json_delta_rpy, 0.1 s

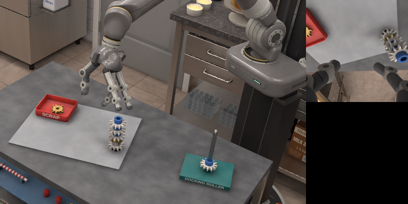R 729 -148 179, 35 8 -93, -21 98 1, 68, tips 0 -47 176, 30 125 157, 0 45 178, -30 125 157. Camera 1533 1015 1154, -56 -60 -57, -78 62 10

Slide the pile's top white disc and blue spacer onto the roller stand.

{"arm": {"position": {"x": -5.1, "y": 21.9, "z": 0.8}, "rotation": {"roll": 0.2, "pitch": -1.5, "yaw": 1.8}}}
